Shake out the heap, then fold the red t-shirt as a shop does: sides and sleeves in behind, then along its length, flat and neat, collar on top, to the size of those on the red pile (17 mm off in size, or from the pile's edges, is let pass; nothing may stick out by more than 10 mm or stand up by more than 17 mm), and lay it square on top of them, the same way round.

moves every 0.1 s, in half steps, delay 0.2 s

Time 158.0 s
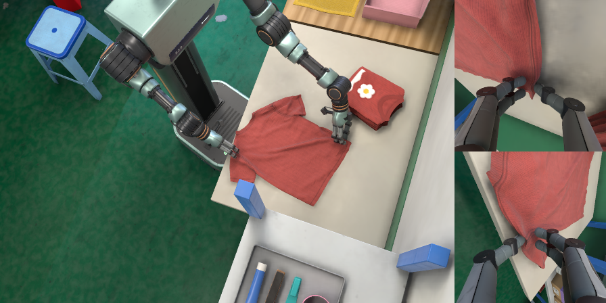C571 R437916377560574469563433460016t500482646i512515646m488516647e347844444 L547918387510585448558538572013t500515645i512485647m488485647e486839466

R489496504 L503490507t500507500i500496500m500496500
R485494506t500497500i500503500m500504500 L505484509t500502500
R483494507t500497500i500503500m500503500 L506478511
R483494507 L503480509t500498500
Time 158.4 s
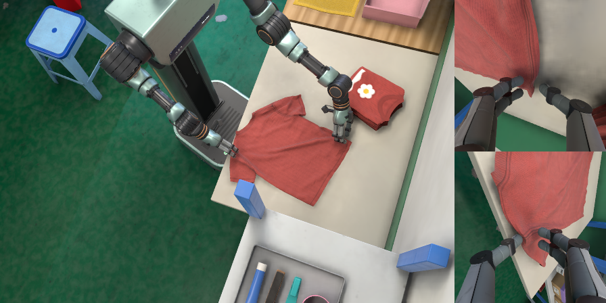C571 R436915377560574469563433460026t500478646i512521646m488521647e345843444 L548917388510585448558538572026t500524645i512481647m488481647e485840468

R485492506t500497500i500503500m500502500 L499484506500498500500t500499500i500498500m500498500
R481488505 L497480506502496500500
R477482506 L494472509504494503500t500501500i500498500m500498500
R479476507500498502500m500501500 L492466511506490503500
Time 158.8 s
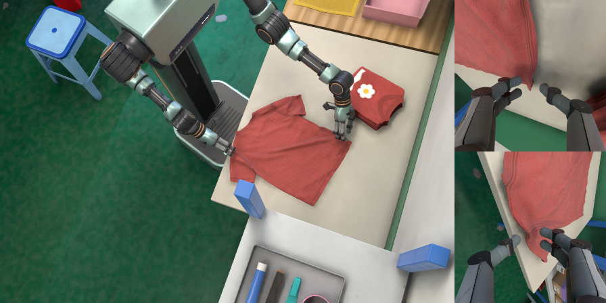C571 R433914378560574469562433460031t500475646i512524646m488524647e342841445 L549913390510585448557538573028t500524645i512479647m488479647e484841469

R485470504497494506500 L492462511506490503500t500502500i500498500m500498500
R494464497494486513500 L492464513506490501500t500501500m500499500
R500460490491480521500 L494464511506490501500t500502500m500498500
R505458481488476522500 L492466511506490503500t500501500
